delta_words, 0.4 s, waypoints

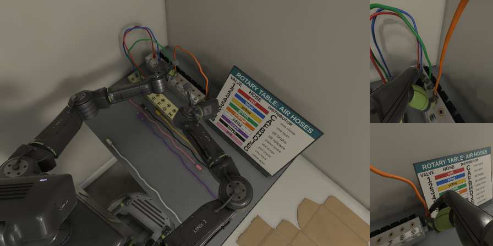R 99 849 494, -6 74 67, 100 0 8, 2, tips 15 35 124, 16 58 125, 7 46 62, -11 43 55, -22 42 50. L -41 906 688, 53 76 39, 57 2 -82, 9, tips 16 -30 124, 15 -64 125, 7 -44 68, -10 -40 61, -22 -40 55. Base. Camera 1034, 1 91 42, 100 -1 0

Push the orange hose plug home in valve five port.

R right 0 tipaway 0 close 2t501518493i504482493m500499499r500501500l501500500 L right 2 away 2 tipaway 0 close 6t500496500i501504500m499500506r500501505l501501504 B500500500
